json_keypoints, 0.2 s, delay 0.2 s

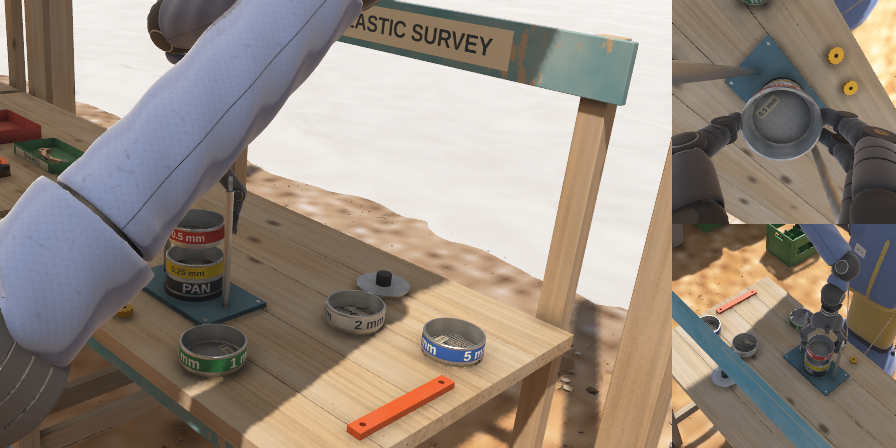R 661 148 143, 0 0 -100, -65 76 0, 96, tips 0 -64 176, 15 54 178, -15 55 178. Base. Camera -196 -837 652, 74 58 -36, 64 -76 9
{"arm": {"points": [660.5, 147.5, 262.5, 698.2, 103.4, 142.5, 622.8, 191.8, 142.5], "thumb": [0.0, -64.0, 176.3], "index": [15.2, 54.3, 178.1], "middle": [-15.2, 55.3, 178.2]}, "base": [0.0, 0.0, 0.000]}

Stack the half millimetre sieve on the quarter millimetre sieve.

{"arm": {"points": [661.2, 147.2, 243.9, 694.3, 108.8, 123.8, 628.4, 186.2, 123.9], "thumb": [0.0, -51.4, 176.4], "index": [15.2, 44.0, 177.9], "middle": [-15.2, 45.0, 178.1]}, "base": [-0.1, 0.0, 0.000]}
